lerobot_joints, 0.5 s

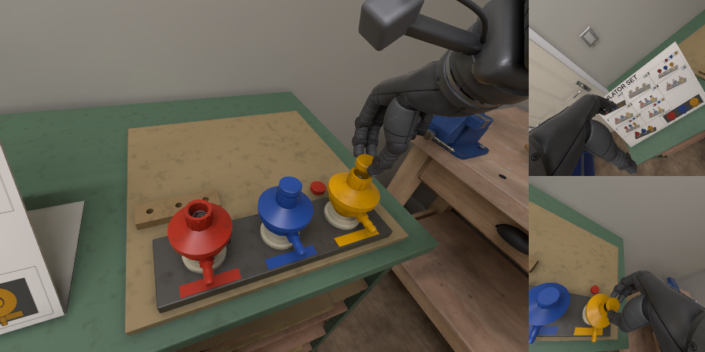R joints 156 67 -94 132 -83 105 -99, 383 -272 153, 0 0 -100, 94 -35 0, 21, tips 15 30 124, 23 66 125, 5 65 125, -10 43 56, -22 41 51. L joints 36 122 31 93 122 -99 19, 328 401 333, 0 0 -100, -100 0 0, 96, tips 15 12 123, 21 -106 124, 4 -106 125, -13 -107 122, -28 -104 102. Torso joints 129. Base. Head -22 30. Camera 203 -33 345, 66 -32 -68, -36 -93 9
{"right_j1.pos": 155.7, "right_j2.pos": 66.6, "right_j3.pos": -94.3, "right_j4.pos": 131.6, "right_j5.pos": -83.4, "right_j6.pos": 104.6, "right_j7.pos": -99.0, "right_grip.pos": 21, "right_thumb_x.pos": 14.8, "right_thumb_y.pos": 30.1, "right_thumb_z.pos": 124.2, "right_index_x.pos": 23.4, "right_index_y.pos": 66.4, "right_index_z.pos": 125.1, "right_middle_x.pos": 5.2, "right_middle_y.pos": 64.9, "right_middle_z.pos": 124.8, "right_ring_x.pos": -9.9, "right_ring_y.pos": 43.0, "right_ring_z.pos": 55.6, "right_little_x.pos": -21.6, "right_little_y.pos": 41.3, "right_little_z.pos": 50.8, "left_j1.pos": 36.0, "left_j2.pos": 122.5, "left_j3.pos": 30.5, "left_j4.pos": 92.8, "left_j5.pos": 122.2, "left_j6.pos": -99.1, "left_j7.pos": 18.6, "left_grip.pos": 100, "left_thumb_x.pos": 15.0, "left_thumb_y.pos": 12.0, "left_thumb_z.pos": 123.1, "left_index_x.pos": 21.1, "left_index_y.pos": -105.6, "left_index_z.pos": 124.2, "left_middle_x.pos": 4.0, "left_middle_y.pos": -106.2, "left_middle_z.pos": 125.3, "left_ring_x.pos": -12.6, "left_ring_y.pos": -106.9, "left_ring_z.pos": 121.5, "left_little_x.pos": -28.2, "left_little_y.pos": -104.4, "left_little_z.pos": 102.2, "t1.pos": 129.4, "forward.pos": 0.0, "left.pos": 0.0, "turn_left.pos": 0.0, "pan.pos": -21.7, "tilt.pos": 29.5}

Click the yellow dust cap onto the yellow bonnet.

{"right_j1.pos": 154.8, "right_j2.pos": 67.3, "right_j3.pos": -94.6, "right_j4.pos": 133.1, "right_j5.pos": -84.3, "right_j6.pos": 104.0, "right_j7.pos": -98.2, "right_grip.pos": 6, "right_thumb_x.pos": 16.6, "right_thumb_y.pos": 53.1, "right_thumb_z.pos": 116.2, "right_index_x.pos": 21.8, "right_index_y.pos": 54.0, "right_index_z.pos": 121.4, "right_middle_x.pos": 5.2, "right_middle_y.pos": 53.5, "right_middle_z.pos": 120.3, "right_ring_x.pos": -10.1, "right_ring_y.pos": 43.3, "right_ring_z.pos": 55.4, "right_little_x.pos": -21.2, "right_little_y.pos": 41.3, "right_little_z.pos": 50.8, "left_j1.pos": 36.0, "left_j2.pos": 122.5, "left_j3.pos": 30.5, "left_j4.pos": 92.8, "left_j5.pos": 122.2, "left_j6.pos": -99.1, "left_j7.pos": 18.6, "left_grip.pos": 100, "left_thumb_x.pos": 15.0, "left_thumb_y.pos": 12.0, "left_thumb_z.pos": 123.1, "left_index_x.pos": 21.1, "left_index_y.pos": -105.6, "left_index_z.pos": 124.2, "left_middle_x.pos": 4.0, "left_middle_y.pos": -106.2, "left_middle_z.pos": 125.3, "left_ring_x.pos": -12.6, "left_ring_y.pos": -106.9, "left_ring_z.pos": 121.5, "left_little_x.pos": -28.2, "left_little_y.pos": -104.4, "left_little_z.pos": 102.2, "t1.pos": 129.4, "forward.pos": 0.0, "left.pos": 0.0, "turn_left.pos": 0.0, "pan.pos": -21.6, "tilt.pos": 29.6}
